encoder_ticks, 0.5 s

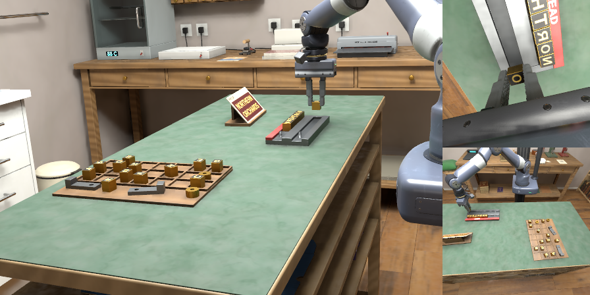R joints 45 63 45 0 72 39, 495 -443 929, -1 0 -100, 100 9 -1, 23. Torso joints 541. Base. Camera 13 1096 1243, 45 -86 -26, -89 -45 -6
2565,2767,2561,2047,2868,2496,23,541,0,0,2048

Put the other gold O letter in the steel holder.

2564,2766,2585,2048,2839,2503,0,541,0,0,2048
